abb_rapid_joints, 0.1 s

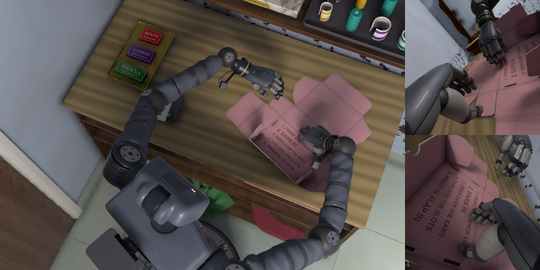R joints 67 19 -69 56 96 -66 -59, 627 -50 17, 1 1 -100, 9 100 1, 52, tips 15 17 123, 21 85 125, 4 85 125, -12 86 122, -27 88 109. L joints 51 35 -42 62 111 -61 -70, 656 176 65, 18 -44 -88, -34 81 -47, 31, tips 14 -24 125, 21 -70 125, 4 -70 125, -12 -71 122, -28 -73 109. Torso joints 620. Base. Camera -53 -334 1749, 23 31 -92, 74 -67 -4
T_ROB_R: MoveAbsJ [67.3,18.7,-68.9,55.9,96.1,-66.2,-58.7], vmax, fine, tool0;
T_ROB_R: g_MoveTo 52.3;
T_ROB_R: Set_thumb [15.2,17.4,123.2];
T_ROB_R: Set_index [21.1,84.5,125.1];
T_ROB_R: Set_middle [4.3,84.8,124.7];
T_ROB_R: Set_ring [-12.3,86.1,121.7];
T_ROB_R: Set_little [-27.3,87.7,109.2];
T_ROB_L: MoveAbsJ [51.2,34.7,-41.6,61.9,110.7,-60.6,-70.0], vmax, fine, tool0;
T_ROB_L: g_MoveTo 31.1;
T_ROB_L: Set_thumb [14.5,-23.9,124.8];
T_ROB_L: Set_index [20.7,-69.7,125.2];
T_ROB_L: Set_middle [4.2,-70.2,125.4];
T_ROB_L: Set_ring [-12.2,-70.7,121.5];
T_ROB_L: Set_little [-27.6,-72.6,108.8];
Set_torso [620.5];
Set_base [0.0,0.0,0.0];

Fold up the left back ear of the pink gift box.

T_ROB_R: MoveAbsJ [65.6,18.1,-69.1,53.3,96.2,-65.7,-61.2], vmax, fine, tool0;
T_ROB_R: g_MoveTo 60.7;
T_ROB_R: Set_thumb [14.8,9.4,124.4];
T_ROB_R: Set_index [21.2,85.3,125.4];
T_ROB_R: Set_middle [4.2,84.1,124.9];
T_ROB_R: Set_ring [-12.2,86.3,121.7];
T_ROB_R: Set_little [-27.3,88.2,109.2];
T_ROB_L: MoveAbsJ [52.5,30.0,-41.0,51.0,110.7,-62.4,-77.3], vmax, fine, tool0;
T_ROB_L: g_MoveTo 31.0;
T_ROB_L: Set_index [20.7,-69.3,125.7];
T_ROB_L: Set_middle [4.2,-69.7,124.6];
T_ROB_L: Set_little [-27.6,-72.4,108.8];
Set_torso [619.2];
